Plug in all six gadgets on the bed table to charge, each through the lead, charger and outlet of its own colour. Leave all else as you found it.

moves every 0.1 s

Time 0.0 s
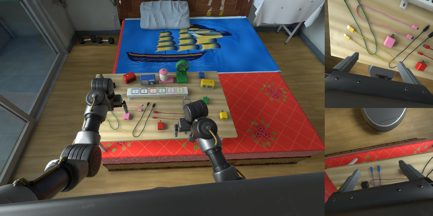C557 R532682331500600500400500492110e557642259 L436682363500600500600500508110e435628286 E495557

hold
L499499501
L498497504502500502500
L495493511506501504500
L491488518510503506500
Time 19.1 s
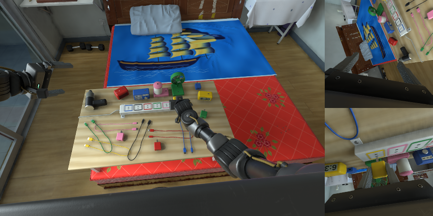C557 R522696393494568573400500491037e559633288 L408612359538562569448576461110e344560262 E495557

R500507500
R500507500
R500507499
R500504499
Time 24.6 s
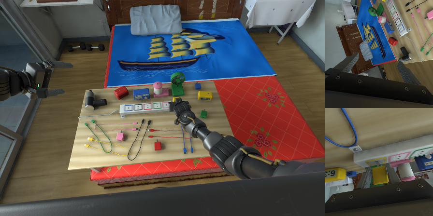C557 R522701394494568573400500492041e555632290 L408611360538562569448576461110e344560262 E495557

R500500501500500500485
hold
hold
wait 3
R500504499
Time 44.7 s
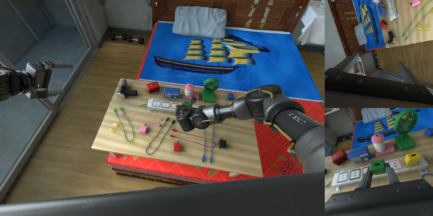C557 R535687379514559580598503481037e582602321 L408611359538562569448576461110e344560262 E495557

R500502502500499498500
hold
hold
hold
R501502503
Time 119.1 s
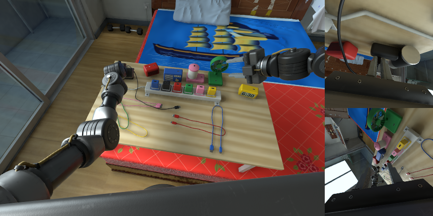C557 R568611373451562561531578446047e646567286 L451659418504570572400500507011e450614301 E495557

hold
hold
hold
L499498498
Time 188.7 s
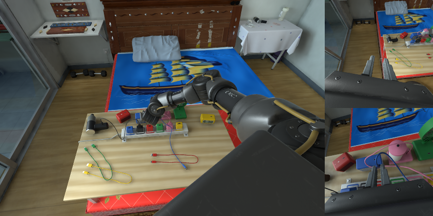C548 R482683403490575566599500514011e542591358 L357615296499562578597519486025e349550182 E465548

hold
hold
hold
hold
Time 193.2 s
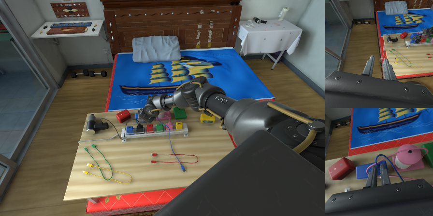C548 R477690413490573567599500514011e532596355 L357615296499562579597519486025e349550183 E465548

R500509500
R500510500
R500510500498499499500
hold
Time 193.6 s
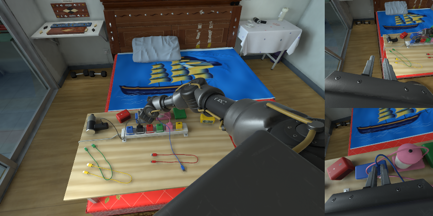C548 R477691413491573567599500514011e532597355 L357615296499562579597519486025e349550183 E465548

hold
hold
hold
R500503500
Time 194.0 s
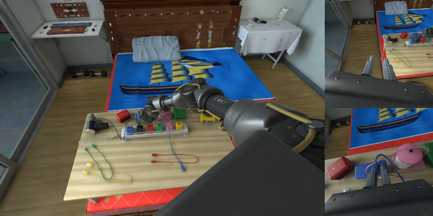C548 R477691413491573567599499514011e531597355 L357614296499562579597519486025e349550183 E465548

R500500500
hold
R500499500499500500510
hold
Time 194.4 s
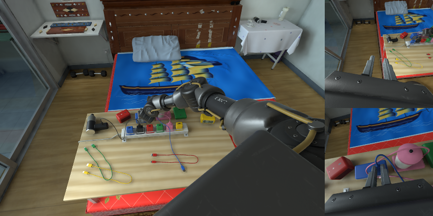C548 R477691413491574566599499515019e532596354 L357614296499562578597519486025e349550182 E465548

hold
hold
hold
R501498498
R501494495
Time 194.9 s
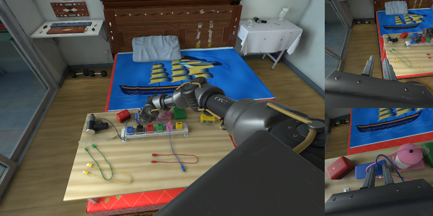C548 R477690412491574566599499515021e532596355 L357615296499562578597519486025e349550182 E465548

R502487491e508490507
R502482489e511486509
R502477488
R502476488
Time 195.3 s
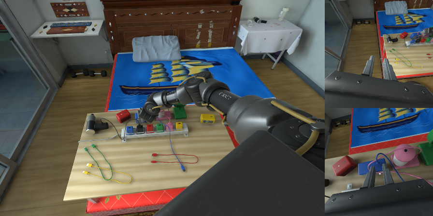C548 R478685409491574566599500515021e537591358 L357615296499562578597519486025e349550182 E465548

R501479491
R501486493500500500500
R501493497
hold
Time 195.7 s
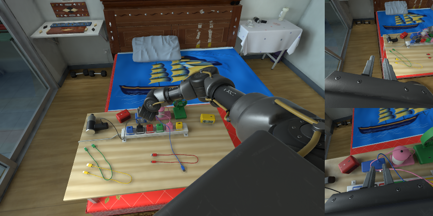C548 R478677405490574566599500515021e540588360 L357614296499562579597519486025e349550182 E465548

hold
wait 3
R500500499
R499501499
hold
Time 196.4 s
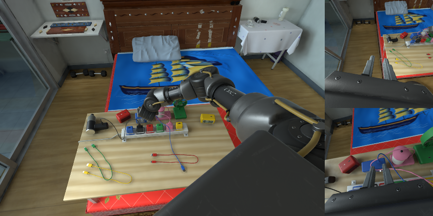C548 R478678405490574566599500515021e540588359 L357614296499562578597519486025e349550182 E465548

R500500500
hold
hold
R501494496499502503508
R503488492497505507500
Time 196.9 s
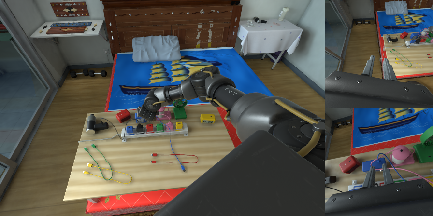C548 R478676404490575566599502513021e541588359 L357614296499562578597519486025e349550182 E465548

R507485484492510515500
R510486477488514521500
R512489471485517525500
R512493468484519525500
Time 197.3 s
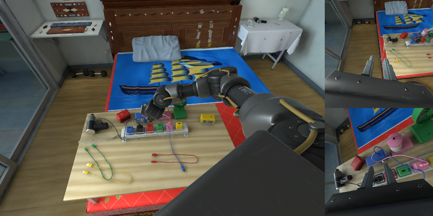C548 R482671395479580556595531491029e554588360 L357614296499562579597519486025e349550182 E465548

R512498468482520524500
R511500468481520523500e536504493
R511502468480521523500
R511504467479521522500
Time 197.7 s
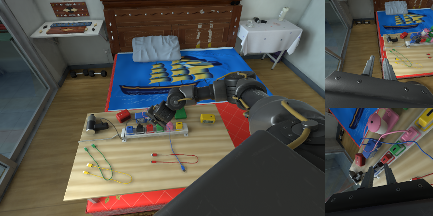C548 R486671382467584543573552455029e569590357 L357615296499562579597519486025e349550182 E465548

R511506467477521520500
R511507468477521518500
R511510468476521517500
R511513467475521516500
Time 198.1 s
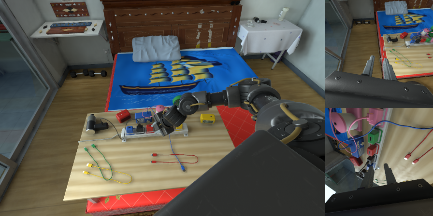C548 R490674369455585527542546422029e581593352 L357614296499562579597519486025e349550182 E465548

R510515467474521515500
R509519468473520513500
R509528468472521512500e514512486
R507534471474519510500
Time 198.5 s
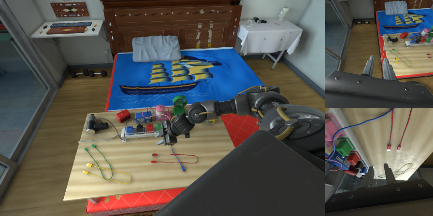C548 R493681358447584512514523404029e588597346 L357614296499562579597519486025e349550182 E465548

R504539476479515507500
R500536484486510505500
R499528491493505503500
R499519496497502501500
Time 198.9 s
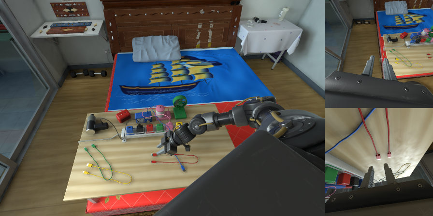C548 R494696350441581503497501400029e588605341 L357614296499562578597519486025e349550182 E465548

hold
R500503499
hold
hold
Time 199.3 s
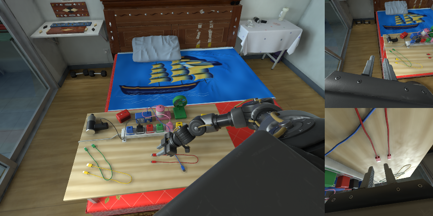C548 R494697350441581502497500400029e587606340 L357614296499562578597519486025e349550182 E465548

hold
hold
hold
R500500501
hold
R500500501
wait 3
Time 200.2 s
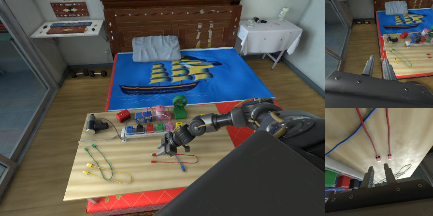C548 R494697350441581502497501400029e587606340 L357614296499562578597519486025e349550182 E465548

R498503500
R496507500
R494512500499499500500
R492515500
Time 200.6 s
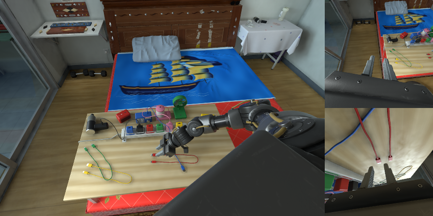C548 R493700351441581502497500400029e585608340 L357614296499562578597519486025e349550182 E465548

R492516501500499500500
R494514500
R496511500
R497509500
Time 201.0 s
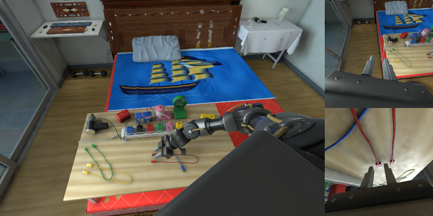C548 R490706351441581501498500400029e580612339 L357614296499562578597519486025e349550182 E465548

R498507500
R499504500
hold
hold
R500500500500500500478
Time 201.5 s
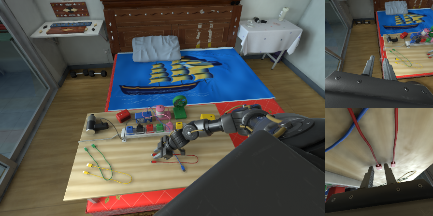C548 R489708351441581501498500400029e579613339 L357614296499562578597519486025e349550182 E465548

hold
hold
hold
hold
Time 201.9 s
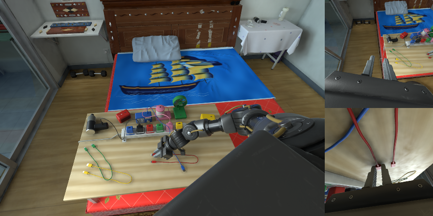C548 R489708351441581501498500400015e579613339 L357614296499562578597519486025e349550182 E465548

hold
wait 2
R500494500
R500486501501499500500
R500474502505497499500
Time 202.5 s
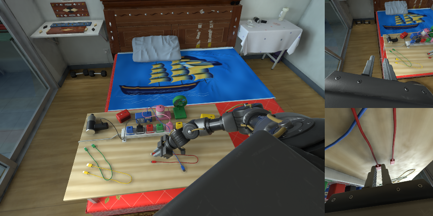C548 R489704351441581502499501400014e580612339 L357615296499562578597519486025e349550182 E465548

R500464503509495498500
R499456504516491496500e512476514
R498455507523486494500
R498461509528483491500
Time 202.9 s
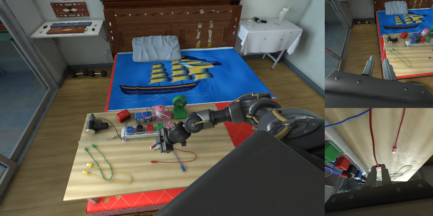C548 R489689353445583512511521403014e584603344 L357614296499562579597519486025e349550182 E465548

R497471509529482489500
R497478509529482487500
R498483510528483486500
R498486510527483484500
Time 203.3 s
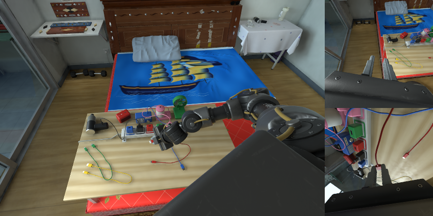C548 R488679357455582534542554427014e582601347 L357614296499562578597519486025e349550182 E465548

R498489510526483483500
R498491511526483481500e479499507
R498494511524484480500e477499508
R498495511523484478500e473497510
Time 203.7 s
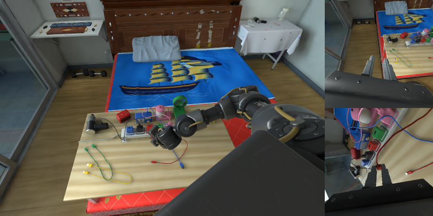C548 R487676361466578553571558460014e575601350 L357615296499562578597519486025e349550182 E465548

R498497511523485477500
R498499512522485475500
R499502513521486474500
R498504514519487473500
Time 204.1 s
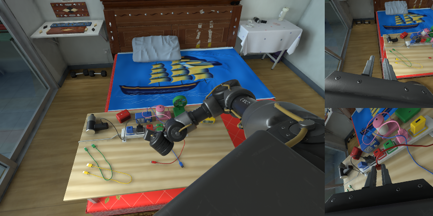C548 R487676366479569569593536492014e561599354 L357615296499562578597519486025e349550182 E465548

R498506515518488473500
R498510516515490475500
R499513515512492479500
R499513513507496486500
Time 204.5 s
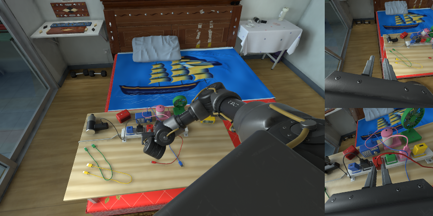C548 R486679372490561579599507508014e549601353 L357615296499562578597519486025e349550182 E465548

R499511510503498493500
R500507506
hold
R500500500500500500500
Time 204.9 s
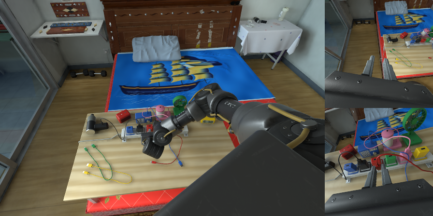C548 R486682375492559580600500509014e546602353 L357615296499562578597519486025e349550182 E465548

hold
hold
hold
hold
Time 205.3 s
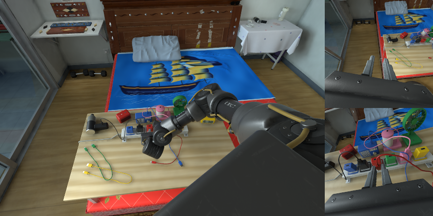C548 R486682375492559581600500509014e546602353 L357615296499562578597519486025e349550182 E465548

hold
hold
hold
hold
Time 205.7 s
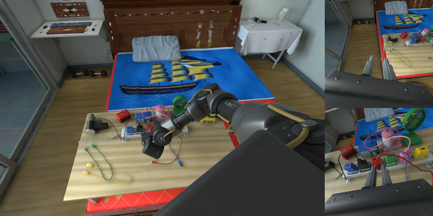C548 R486682374492559580600500509014e546602353 L357615296499562578597519486025e349550182 E465548

hold
hold
hold
hold
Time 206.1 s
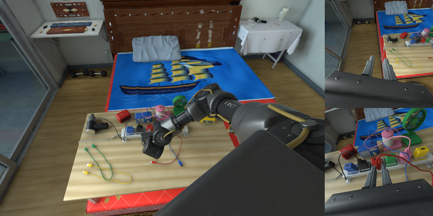C548 R486682374492559580600500509014e546602353 L357615296499562578597519486025e349550182 E465548

hold
R499500504
R497501508
R495501514
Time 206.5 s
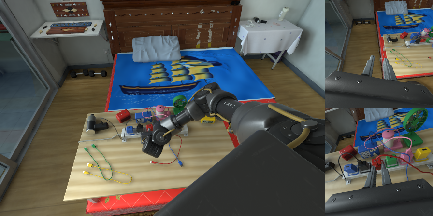C548 R485682377492559581600500509014e545602353 L357615296499562579597519486025e349550182 E465548

R494502518
R493503521
R493503520
R495503518
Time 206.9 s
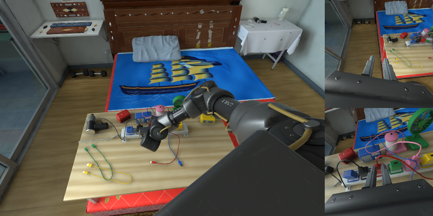C548 R483684385493559581600500509014e542600354 L357615296499562578597519486025e349550182 E465548

R496503514
R497502509
R498502505
R499504502
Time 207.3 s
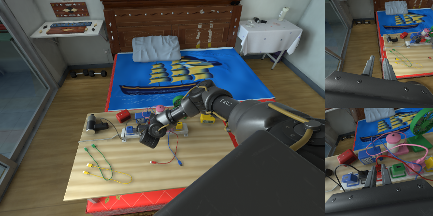C548 R482685388492559580600500509014e540599354 L357615296499562578597519486025e349550182 E465548

R500506501
R500507500
R501506500
hold
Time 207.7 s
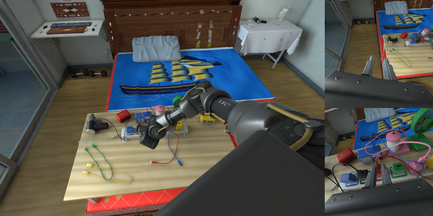C548 R482687388492559581600500509014e539600354 L357615296499562579597519486025e349550183 E465548

R500503500
hold
hold
R500505500
R500507500
